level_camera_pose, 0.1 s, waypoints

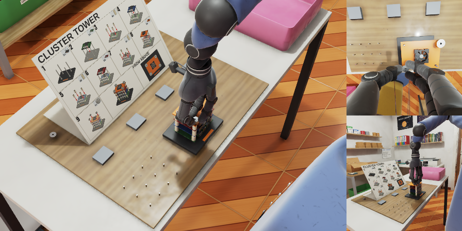R 57 948 749, -2 100 -2, 67 2 74, 5, tips 0 -15 177, 15 12 178, -15 12 178. Camera 1088, 0 78 62, 100 0 0
R514737437498600498567502574005t500500500i500500500m500500500

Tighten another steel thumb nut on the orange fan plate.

R514738438498600499597502523004t500501499i500502501m500500499
